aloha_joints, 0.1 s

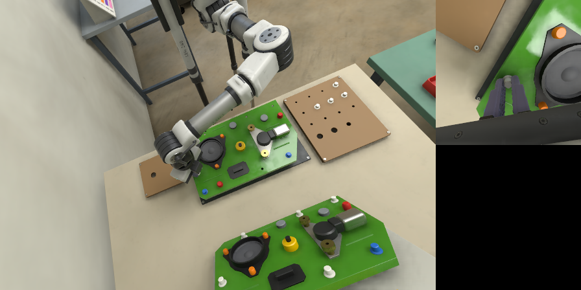R joints -12 102 97 91 78 82 60, 704 -302 50, 0 -1 -100, -68 73 -1, 12. Torso joints 628. Base. Camera 964 -179 705, -44 -2 -90, 37 91 -20
[-0.216, 1.783, 1.693, 1.590, 1.355, 1.439, 1.040, 0.10, 0.628, 0.000, 0.000, 0.000]

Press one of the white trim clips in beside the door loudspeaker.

[-0.210, 1.764, 1.712, 1.583, 1.372, 1.425, 1.042, 0.00, 0.628, 0.000, 0.000, 0.000]
